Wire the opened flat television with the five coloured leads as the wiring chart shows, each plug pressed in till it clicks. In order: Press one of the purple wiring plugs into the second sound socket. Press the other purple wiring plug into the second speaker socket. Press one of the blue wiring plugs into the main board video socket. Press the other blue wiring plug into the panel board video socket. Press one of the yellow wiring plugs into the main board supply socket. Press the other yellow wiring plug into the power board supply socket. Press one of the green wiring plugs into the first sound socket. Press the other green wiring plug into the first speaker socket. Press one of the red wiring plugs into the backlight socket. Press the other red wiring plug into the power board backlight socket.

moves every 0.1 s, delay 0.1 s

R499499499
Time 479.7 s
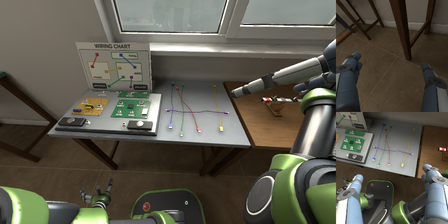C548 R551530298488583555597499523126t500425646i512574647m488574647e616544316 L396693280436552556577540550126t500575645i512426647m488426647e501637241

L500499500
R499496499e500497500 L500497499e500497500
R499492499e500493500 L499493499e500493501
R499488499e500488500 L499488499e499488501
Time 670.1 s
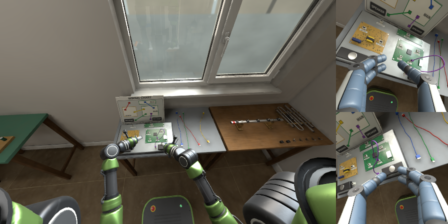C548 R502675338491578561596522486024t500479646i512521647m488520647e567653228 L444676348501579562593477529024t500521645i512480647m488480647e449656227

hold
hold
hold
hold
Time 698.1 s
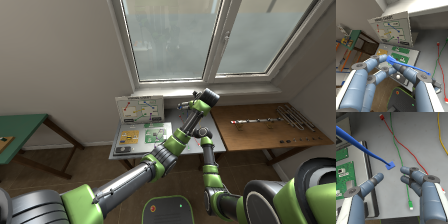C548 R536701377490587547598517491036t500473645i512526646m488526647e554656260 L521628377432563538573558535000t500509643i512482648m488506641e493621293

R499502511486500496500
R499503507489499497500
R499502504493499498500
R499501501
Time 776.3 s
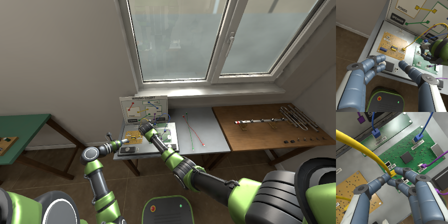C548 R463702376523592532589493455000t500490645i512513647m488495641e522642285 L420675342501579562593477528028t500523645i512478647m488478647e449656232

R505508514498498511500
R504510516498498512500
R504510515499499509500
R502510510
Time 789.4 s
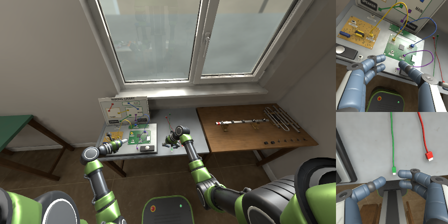C548 R506711350500600500600500505020t500481628i512518630m488519629e548654268 L420675343501579562593477528028t500523645i512478647m488478647e448656232

Rt500498502i500502501m500500501
R501502498
R503511495
R506522491
R506528492500501500500
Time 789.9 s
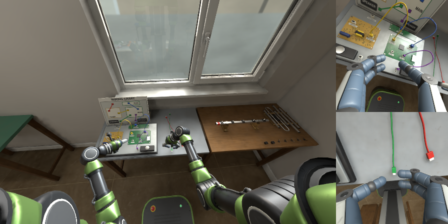C548 R507714349500600500600500505022t500480630i512519630m488519630e548654267 L420675343501579562593477528028t500523645i512478647m488478647e448656232

R504528494
R502520497
hold
hold
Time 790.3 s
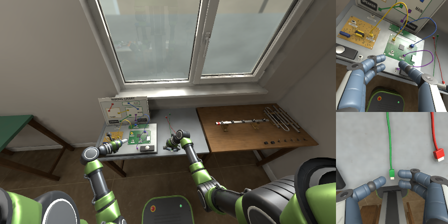C548 R507721348500600499600500505022t500480630i512519630m488519630e549654266 L420675343501579562593477528028t500523645i512478647m488478647e448656232

hold
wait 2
R500501499
R500504499
R500506499
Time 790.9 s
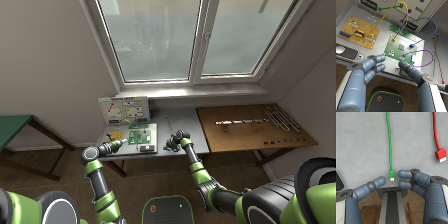C548 R507722347500600500600500505022t500480630i512519630m488519630e549655266 L420675343501579562593477528028t500523645i512478647m488478647e448656232

R500506499
R500505499
R500505499
R500504499
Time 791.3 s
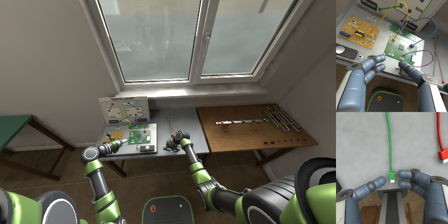C548 R507723347500600500600500505022t500480629i512519630m488519630e549654266 L420675343501579562593477528028t500523645i512478647m488478647e448656232

R500499499
R501499499
hold
Rt500499501
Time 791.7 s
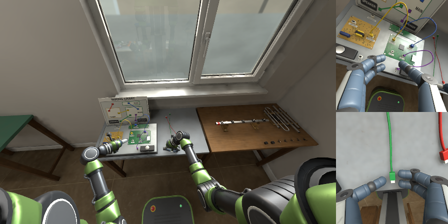C548 R507724347500600500600500505022t500480629i512519630m488519630e549654266 L420675343501579562593477528028t500523645i512478647m488478647e448656232

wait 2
Rt500501500i500499500m500499500
Rt500505500i500495500m500495500
hold
Rt500505500i500495500m500495500
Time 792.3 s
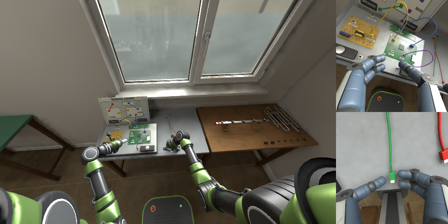C548 R507723347500600500600500505017t500482629i512517630m488517630e549654266 L420675343501579562593477528028t500523645i512478647m488478647e448656232

Rt500505500i500495500m500495500
Rt500505500i500495500m500495500
Rt500505500i500495500m500495500
Rt500499500i500501500m500495500
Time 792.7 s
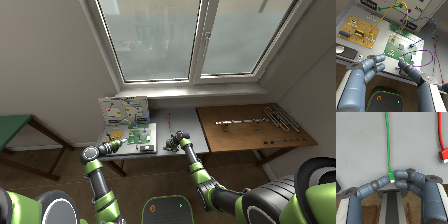C548 R507723347500600500600500505007t500488630i512512631m488511630e549654266 L420675343501579562593477528028t500523645i512478647m488478647e448656232

R501500500t500502498i500498499m500499499
Rt500505496i500496497m500497497
Rt500509495i500493497m500496497
Ri500494497m500495497
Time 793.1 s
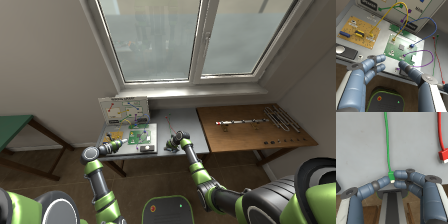C548 R507724347500600500600500505005t500489628i512511630m488510630e549654266 L420675343501579562593477528028t500523645i512478647m488478647e448656232

hold
Rt500506497
hold
hold
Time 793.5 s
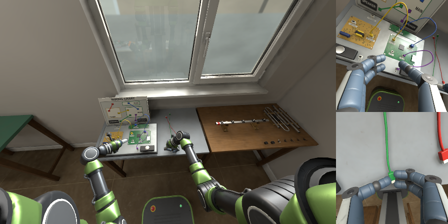C548 R507723347500600500600500505004t500490628i512512631m488510630e549654266 L420675343501579562593477528028t500523645i512478647m488478647e448656232

R500496499
R500492499
R500487499
R501484499t500504499i500493497m500493496
